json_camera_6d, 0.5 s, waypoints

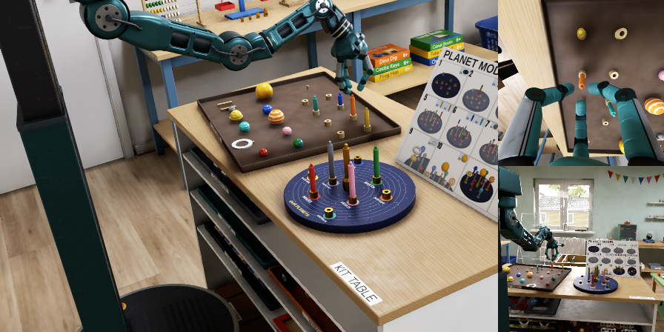R 291 -225 1759, 16 87 47, -96 2 29, 26, tips 0 -21 152, 19 11 152, -19 11 153. Base. Camera 755, -12 -88 -46
{"arm": {"position": [0.291, -0.225, 1.759], "rotation": [-0.244, 0.496, -0.833, -0.957, 0.015, 0.289], "gripper": 0.026, "thumb": [0.000, -0.021, 0.152], "index": [0.019, 0.011, 0.152], "middle": [-0.019, 0.011, 0.153]}, "base": [0.000, 0.000, 0.000]}

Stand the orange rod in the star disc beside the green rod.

{"arm": {"position": [0.296, -0.190, 1.778], "rotation": [-0.241, 0.491, -0.837, -0.958, 0.016, 0.285], "gripper": 0.027, "thumb": [0.000, -0.022, 0.152], "index": [0.019, 0.011, 0.152], "middle": [-0.019, 0.011, 0.152]}, "base": [0.000, 0.000, 0.000]}
